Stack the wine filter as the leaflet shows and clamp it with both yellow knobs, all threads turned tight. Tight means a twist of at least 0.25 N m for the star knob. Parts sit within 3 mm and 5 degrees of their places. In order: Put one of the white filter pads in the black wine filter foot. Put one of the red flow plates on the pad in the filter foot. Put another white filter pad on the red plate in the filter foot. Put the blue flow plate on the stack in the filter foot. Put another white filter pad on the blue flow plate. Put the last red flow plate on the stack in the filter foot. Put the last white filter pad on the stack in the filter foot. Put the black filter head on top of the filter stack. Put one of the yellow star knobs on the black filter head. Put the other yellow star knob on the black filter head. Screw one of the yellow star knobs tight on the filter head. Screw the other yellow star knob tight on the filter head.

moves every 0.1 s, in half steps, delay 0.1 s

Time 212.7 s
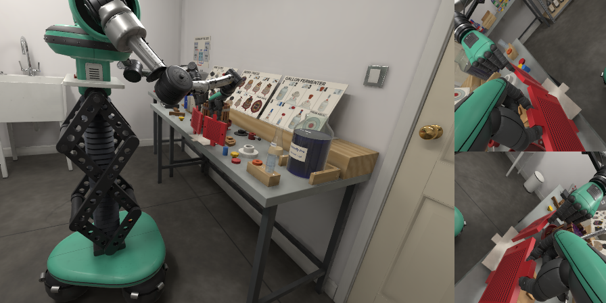C520 R492559531508599511436497577013t514528624i515566625m506545563r490543556l478541551e458518443 L466559572511599502460503591013t515474624i515436625m507455563r490457556l478458551e372520594

L500498500499498498500
hold
R498498501
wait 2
L499498498
L501498497
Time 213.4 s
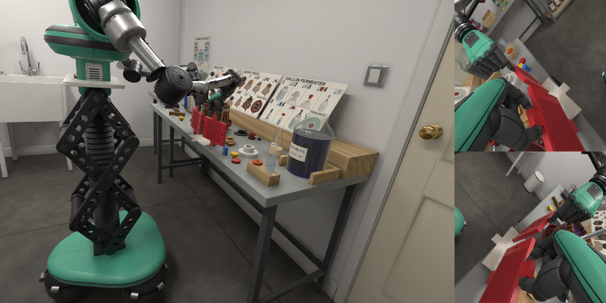C520 R492559531508599511436497577013t514528624i515566625m506545563r490543556l478541551e458518443 L466559572511599502459503591013t515474624i515436625m507455563r490457556l478458551e372520594

hold
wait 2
R501498497 L498498501
R503498495 L495498504
R506498492 L494498506
R505498490 L492496509
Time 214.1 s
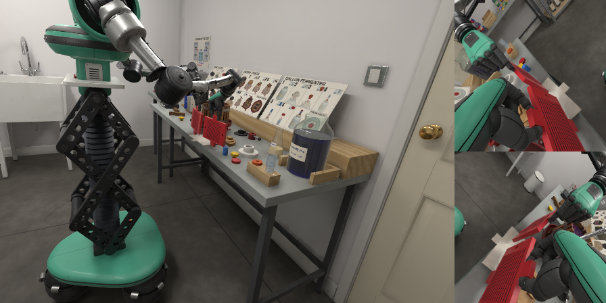C520 R493559530508599511436497577013t514528624i515566625m506545563r490543556l478541551e458518443 L466559572511599502459503591013t515474624i515436625m507455563r490457556l478458551e371520595

R505496490 L492494509
R505492490 L492492509
R505486494 L495486506
R501478497 L497480503
R497468497 L498472501
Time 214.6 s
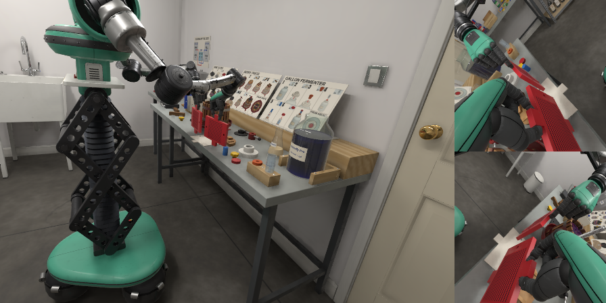C520 R494557528507599511436496577013t514528624i515566625m506545563r490543556l478541551e459517442 L465557574512599502459503591013t515474624i515436625m507455563r490457556l478458551e370520596

R497458497 L496464499
R494450495 L492454496
R492444494t506536485i507464482 L490448495501500502500
R489432491 L486438496
R488422487 L483430499
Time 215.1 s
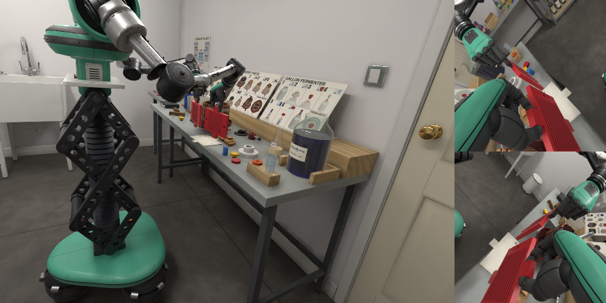C520 R492545527508599511436496577013t515528624i515566625m506545563r490543556l478541551e461514439 L463546574511599502459503591013t515474624i515436625m507455563r490457556l478458551e370517599

R485412479500504500500 L475424508500492500500
R486408475498510501500 L465426517501484502500
R485412473498520501500 L457434530503474501500
R487418471498530501500 L454448541503466501500
R489420470498538501500 L455462550503462501500
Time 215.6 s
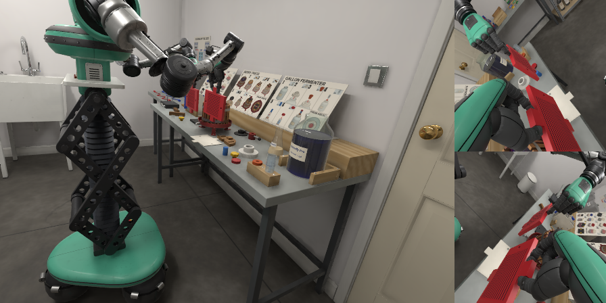C520 R489522521509599510444497583013t516528625i515566625m506545562r490543556l478541551e463508433 L455527579510599505446502584013t515474624i515436625m507455563r490457556l478458551e362513605

R491422469498540501500t502536484 L456472555503462503500
R492424469498540501500 L463482549503468503500
R494424468498540501500 L473490535503478501500
R496426466498542501500 L487496519500488500500
R496428466498540501500
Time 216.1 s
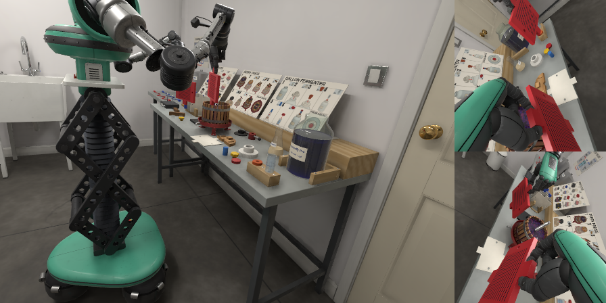C520 R487499512512599503483499598013t515528624i515566625m506545562r490543556l478541551e465501425 L445522591507599509424500565013t515474624i515436625m507455563r490457556l478458551e351510608

R496440472499532498500
R497458478499522498500
R498478488498512501500
hold
hold
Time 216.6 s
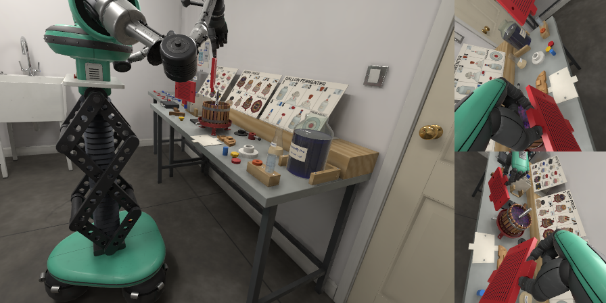C520 R486490507513599500501500600013t515528624i515566625m506545562r490543556l478541551e466497423 L445522591507599509424500565013t515474624i515436625m507455563r490457556l478458551e351510608

hold
R500498500
B502504502
B505511505
B508519508
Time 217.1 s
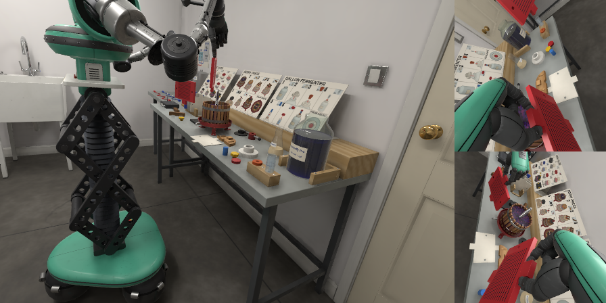C520 R486490509513599501500499600013t515528624i515566625m506545562r490543556l478541551e467497426 L445522593507599510423499564013t515474624i515436625m507455563r490457556l478458551e350510610

L499502509500500500500 B511526511
B514534514
L498500507 B517541517
B519547520
B521552522
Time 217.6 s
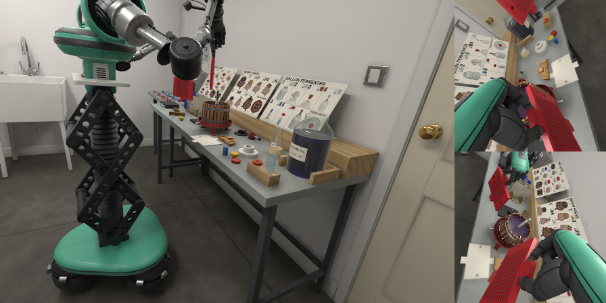C520 R482490537513599501494500600013t515528624i515566625m506545562r490543556l478541551e468497452 L436522618506599510420499560013t515474624i515436625m507455563r490457556l478458551e341510629

B523557524
B524561526
B525564527
B526566527
B527567527
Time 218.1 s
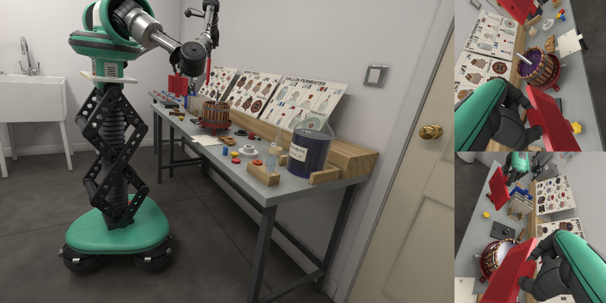C520 R474490577513599502486500599013t515528624i515566625m506545562r490543556l478541551e466497496 L421522654505599511415499553013t515474624i515436625m507455563r490457556l478458551e323510660

B526566528
B525564527
B525562526
B524559525
B522555523
